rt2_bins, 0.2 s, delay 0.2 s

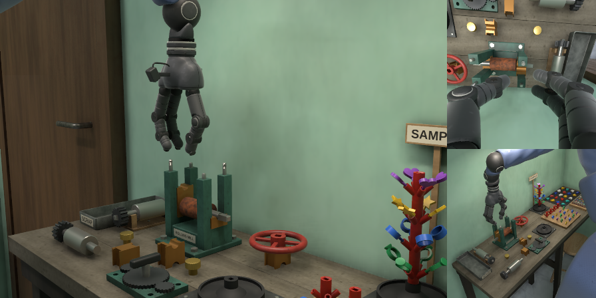R 690 52 1030, -1 4 -100, -18 98 4, 38, tips 0 -31 177, 15 29 178, -15 29 178. Camera 226 -844 1172, 53 83 -15, 84 -54 -1

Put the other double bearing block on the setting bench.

0 128 129 110 128 128 128 192 128 128 128 128 128 128 128 128 128
